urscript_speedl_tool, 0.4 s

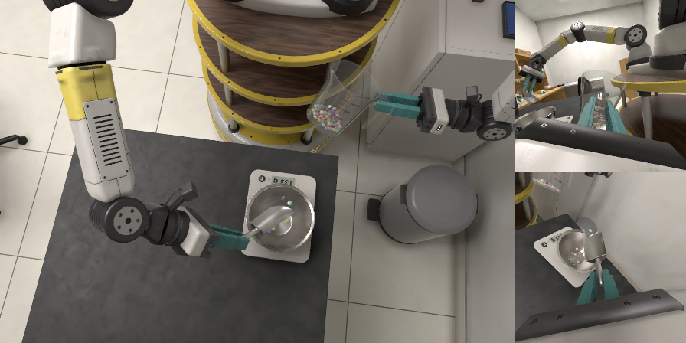R -32 827 89, 71 70 -7, 55 -62 -56, 15. L 294 860 412, -98 0 18, 16 40 90, 22. Camera 1745, 1 96 27, 100 -1 0

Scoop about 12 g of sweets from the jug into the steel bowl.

speedl(in_tool([0.026, 0.040, -0.040, 0.53, -0.15, 0.32]), a=5) # right
rq_move(253) # right
speedl(in_tool([0.020, -0.025, 0.014, -0.19, -0.45, -0.53]), a=5) # left
rq_move(254) # left
